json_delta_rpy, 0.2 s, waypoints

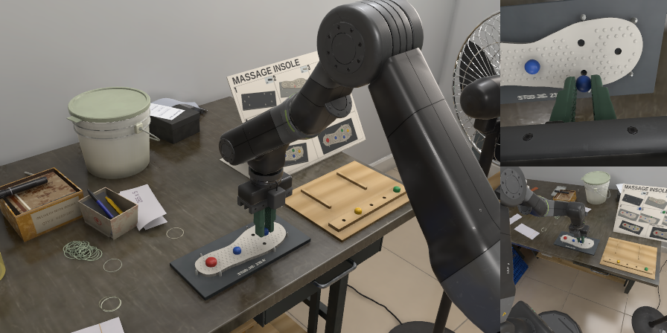R 622 113 809, 0 0 -100, 30 -96 0, 16. Base. Camera -169 473 1473, 80 -33 -51, -38 -93 0

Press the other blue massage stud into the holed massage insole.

{"arm": {"position": {"x": 0.5, "y": -1.5, "z": 0.1}, "grip": 0.00}, "base": {"forward": 0.0, "left": -0.1, "turn_left": 0.0}}
